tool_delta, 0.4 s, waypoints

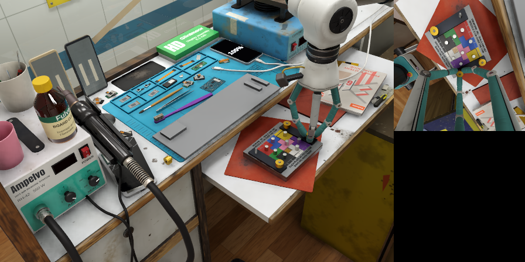R 212 588 645, 1 100 0, 25 0 97, 12, tips 0 -11 199, 11 6 199, -12 8 199. Base. Camera 1339, -5 65 76, 100 8 0

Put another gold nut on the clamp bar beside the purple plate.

R501502499501500622488t500508498i486497496m512491495 B500500500
